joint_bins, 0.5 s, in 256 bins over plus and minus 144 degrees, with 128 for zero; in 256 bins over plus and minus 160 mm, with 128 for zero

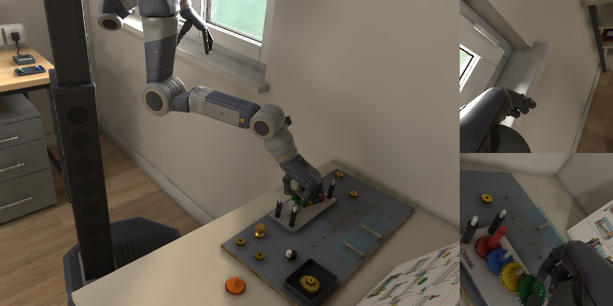R joints 41 7 12 83 5 -53 -11, 368 -528 63, 0 0 -100, 71 -70 0, 7, tips 18 31 107, 18 61 108, 6 45 64, -10 42 57, -22 42 52. L joints -92 -39 77 137 34 -93 20, 314 178 253, -16 6 -98, -93 34 17, 96, tips 15 12 123, 21 -106 124, 4 -106 125, -13 -107 122, -28 -104 102. Torso joints 732. Base. Camera -163 -1142 671, 39 76 -53, 91 -41 8

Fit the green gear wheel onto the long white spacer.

128 128 128 127 128 129 128 8 128 128 128 128 129 128 128 128 128 128 128 128 128 128 128 128 128 128 128 128 128 128 255 128 128 128 128 128 128 128 128 128 128 128 128 128 128 128 128 128 128 128
